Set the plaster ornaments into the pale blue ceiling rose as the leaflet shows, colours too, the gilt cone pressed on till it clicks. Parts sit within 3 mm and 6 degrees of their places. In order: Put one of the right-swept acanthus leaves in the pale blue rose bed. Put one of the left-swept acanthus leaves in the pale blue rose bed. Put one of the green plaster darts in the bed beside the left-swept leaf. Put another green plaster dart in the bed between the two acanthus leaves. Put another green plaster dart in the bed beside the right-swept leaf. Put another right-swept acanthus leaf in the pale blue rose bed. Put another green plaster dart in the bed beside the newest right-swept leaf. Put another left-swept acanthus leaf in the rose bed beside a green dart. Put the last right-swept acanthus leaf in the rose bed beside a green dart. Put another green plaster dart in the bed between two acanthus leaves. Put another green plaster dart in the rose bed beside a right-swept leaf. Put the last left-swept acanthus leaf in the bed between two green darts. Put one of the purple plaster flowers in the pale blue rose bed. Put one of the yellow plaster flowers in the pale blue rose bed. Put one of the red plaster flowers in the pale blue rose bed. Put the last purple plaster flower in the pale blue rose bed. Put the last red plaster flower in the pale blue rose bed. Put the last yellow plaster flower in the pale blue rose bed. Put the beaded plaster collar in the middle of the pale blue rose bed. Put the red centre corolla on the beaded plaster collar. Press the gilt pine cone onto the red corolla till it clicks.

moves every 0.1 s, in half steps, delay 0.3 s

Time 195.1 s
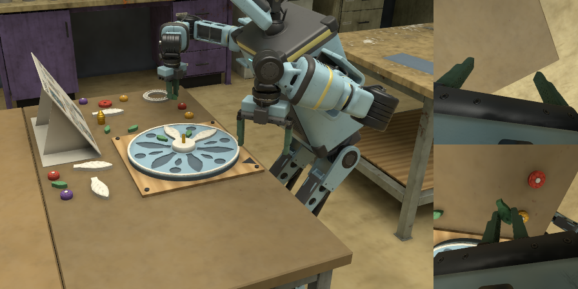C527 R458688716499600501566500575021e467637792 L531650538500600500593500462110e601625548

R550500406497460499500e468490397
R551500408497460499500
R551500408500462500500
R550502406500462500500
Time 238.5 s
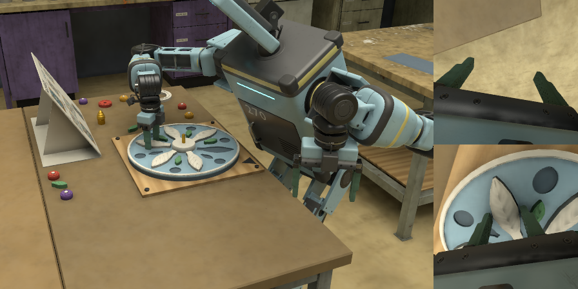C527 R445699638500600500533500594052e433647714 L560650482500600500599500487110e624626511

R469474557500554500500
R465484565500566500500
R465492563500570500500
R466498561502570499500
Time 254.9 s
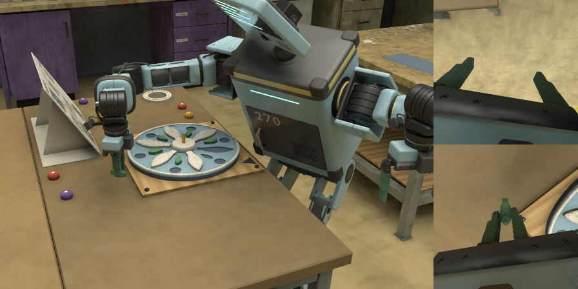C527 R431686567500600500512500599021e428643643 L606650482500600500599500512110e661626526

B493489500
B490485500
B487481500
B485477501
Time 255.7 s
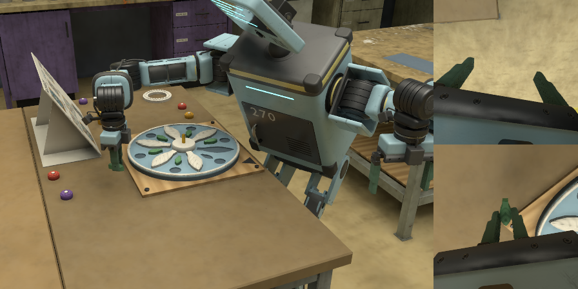C527 R426686579501600500512500599021e423643657 L602650494500600500599500512110e656626539

B477464501
B476464500
B475463500
B475463501
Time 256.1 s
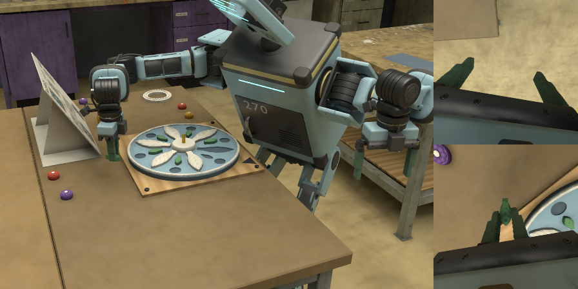C527 R421686595501600500512500599021e417643673 L597650510500600500599500513110e651626556

B476463501
B476464501
B477466500
B479468500
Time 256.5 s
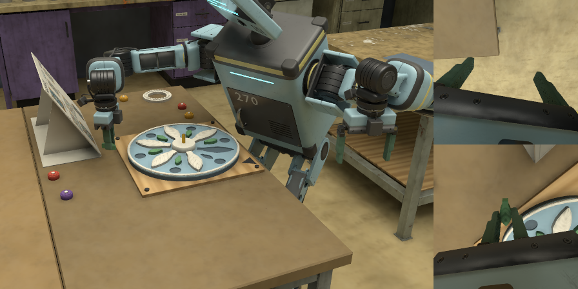C527 R415686611501600500512500599021e412643687 L591650527500600500599500513110e646626570

B480470501
B482473501
B484476500
B486479500
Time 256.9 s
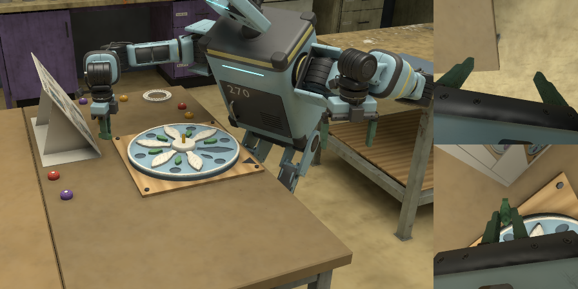C527 R409686628501600500512500599021e406643704 L585650545500600499599500513110e640626588

B488483500
B491487500
B494491500
B497495501
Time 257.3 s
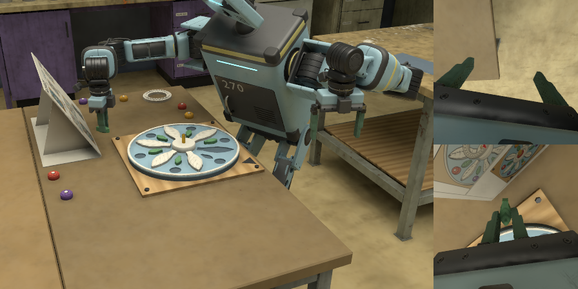C527 R404686641501600500512500599021e401643716 L580650557500600499599500513110e635626601

hold
hold
hold
hold
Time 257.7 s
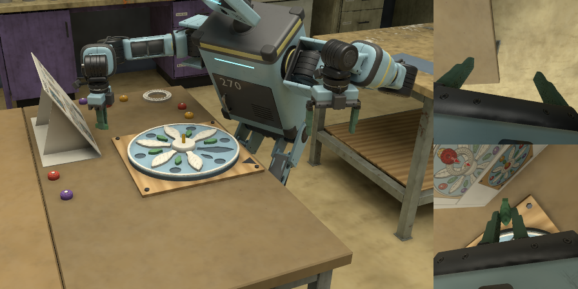C527 R402686645501600500511500599021e399643721 L579650562500600499599500513110e634626606

hold
R520486495500502500500
R543472489500504500500
R569474480500506500500
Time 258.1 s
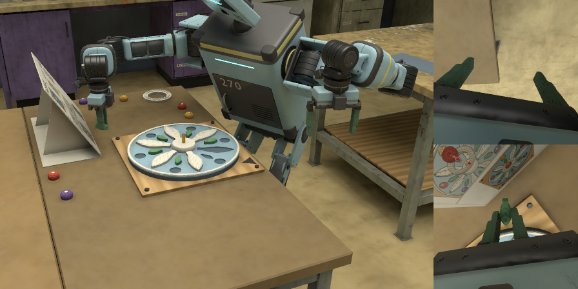C527 R403686645501600500511500599021e400643721 L579650562500600500599500513110e634626606

R587484476500506500500
R596492473500508500500
R599496474502510499500e521494450
R599498474502510499500
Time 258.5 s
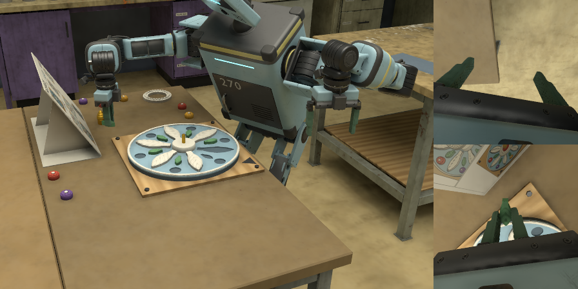C527 R411682643501600500514500599021e401641718 L579650562500600500599500513110e634626606

R596498473500510500500
R598500472500512500500
R599502474500512500500
R599500474499510498500
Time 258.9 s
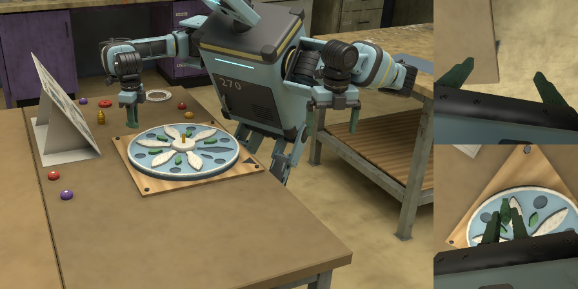C527 R433681636500600500521500598021e405640706 L579650562500600500599500513110e634626606

R595500473499510498500e545494442
R596500473500512500500e550490442
R598502472500512500500
R599508474500510500500
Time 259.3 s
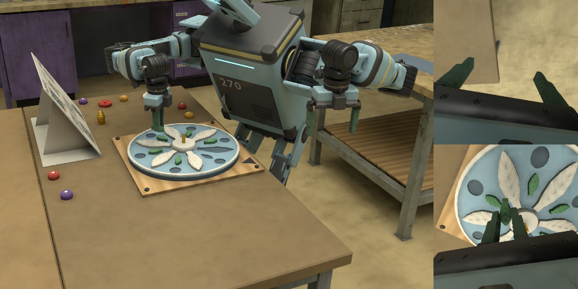C527 R455681630501600500529500596021e413641693 L579650562500600500599500513110e634626606

R595514475498508501500
R587526476498508501500
R573538479499508498500
R546540486
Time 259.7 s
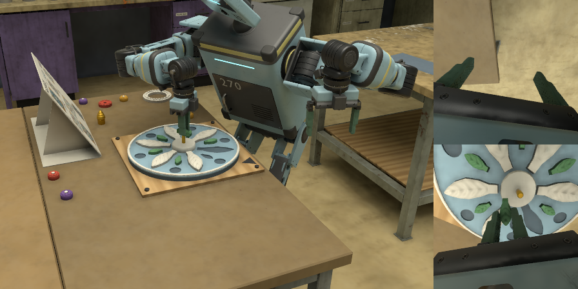C527 R479682623500600500538500592021e429641677 L579650562500600500599500513110e634626606

R521536495500502500500
R506522500
R502506499
hold
